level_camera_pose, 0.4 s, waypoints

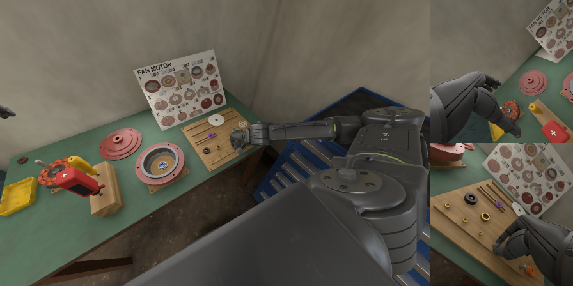R 91 544 385, 0 100 0, -54 0 84, 0, tips 12 30 104, 14 46 106, 5 37 57, -8 34 51, -18 33 46. L -445 218 203, 0 100 0, 46 0 -89, 81, tips 13 10 103, 18 -89 104, 3 -90 105, -11 -90 102, -24 -88 86. Base. Camera 569, 0 80 60, 100 0 0
R523636346500600500446500584000t500500500i500500500m500500500r500500500l500500500 L389554301500600500546500411081t500500500i500500500m500500500r500500500l500500500 B500500500

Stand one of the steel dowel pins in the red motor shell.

R518625346500600500445500584000t501507498i501493498m500500499r500501499l500501498
